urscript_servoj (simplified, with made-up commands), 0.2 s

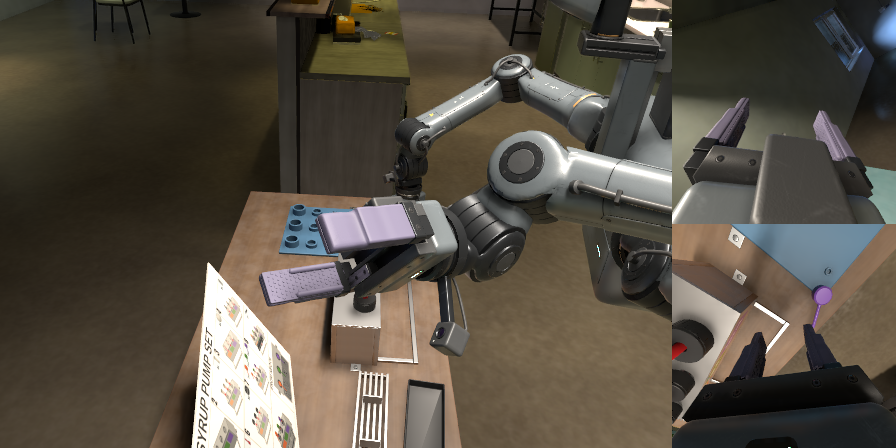R joints 99 56 -123 99 -64 1 -16, 463 -372 921, 0 0 -100, -53 -85 0, 54. L joints 20 130 -5 130 -65 -62 115, 434 585 1490, 64 73 22, 55 -25 -80, 94. Torso joints 477. Base. Camera 323 923 1748, 21 -82 -53, -96 -27 3
right: servoj([1.7223, 0.9803, -2.1525, 1.7222, -1.1109, 0.0199, -0.2857])
right: rq_move(110)
left: servoj([0.3511, 2.2620, -0.0865, 2.2622, -1.1311, -1.0882, 2.0141])
left: rq_move(0)
set_torso([0.477])
set_base([0.000, 0.000, 0.0000])

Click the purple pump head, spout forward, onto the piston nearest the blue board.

right: servoj([1.6259, 1.0476, -2.1326, 1.6619, -1.0586, -0.0142, -0.2564])
left: servoj([0.3505, 2.2623, -0.0866, 2.2613, -1.1307, -1.0884, 2.0141])
set_base([0.000, 0.000, -0.0001])
